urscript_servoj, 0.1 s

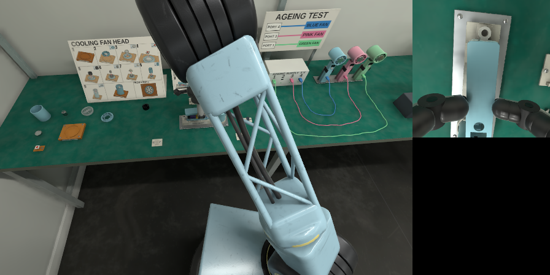R joints -58 38 -33 106 29 40 -9, 617 359 88, 7 2 -100, 95 31 8, 24, tips 0 -26 158, 30 100 174, 0 22 160, -30 101 173. Torso joints 457. Camera 9 216 796, 54 10 -83, 18 -98 0
servoj([-1.0108, 0.6618, -0.5684, 1.8553, 0.5143, 0.6943, -0.1549])
rq_move(215)
set_thumb([0.000, -0.026, 0.158])
set_index([0.030, 0.100, 0.174])
set_middle([0.000, 0.022, 0.160])
set_ring([-0.030, 0.101, 0.173])
set_torso([0.457])

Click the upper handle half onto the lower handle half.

servoj([-1.0073, 0.6780, -0.5671, 1.8525, 0.5265, 0.6936, -0.1303])
rq_move(239)
set_thumb([0.000, -0.023, 0.157])
set_middle([0.000, 0.018, 0.158])
